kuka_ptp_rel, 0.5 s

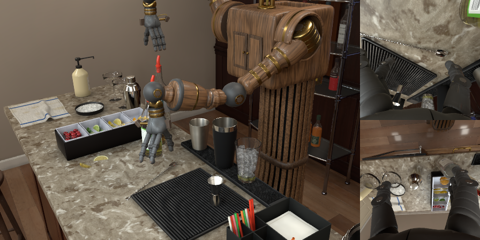R joints -5 144 117 -40 63 107, 435 -370 358, 0 0 -100, 0 100 0, 126, tips 0 -75 145, 23 74 147, 0 74 147, -23 74 147. L joints 51 -11 56 -18 -107 33, 699 163 82, 2 17 -98, -87 -49 -10, 112, tips 0 67 146, 23 -103 129, 0 -63 147, -23 -103 129. Torso joints 926. Camera 1259 1251 762, -47 -79 -41, -85 52 -4

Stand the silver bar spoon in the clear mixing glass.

R: PTP_REL {A1 0.05, A2 -0.15, A3 0.01, A4 -0.13, A5 0.07, A6 0.05}
L: PTP_REL {A1 0.08, A2 0.82, A3 -1.21, A4 1.07, A5 3.68, A6 -15.04}
L: GRIP(78.8)
L: SET_thumb({thumb_x 0.0, thumb_y -11.0, thumb_z 0.2})
L: SET_middle({middle_x 0.0, middle_y 20.0, middle_z -4.5})
